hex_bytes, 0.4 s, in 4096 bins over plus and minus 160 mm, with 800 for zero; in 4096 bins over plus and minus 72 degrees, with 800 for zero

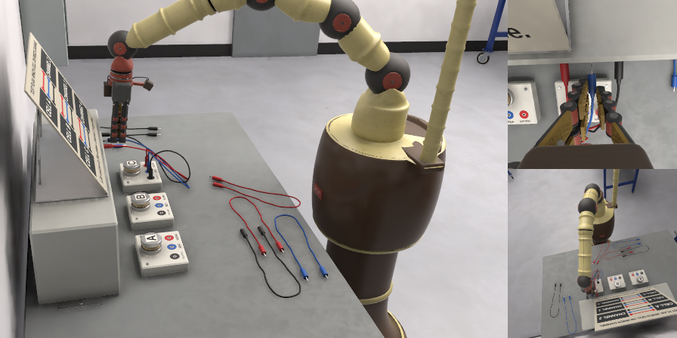R -352 766 1567, -8 100 -3, -30 1 95, 12. Base. Camera 1736, 4 48 88, 100 -8 0

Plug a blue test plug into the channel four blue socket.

86A803807800800800FF4800800800
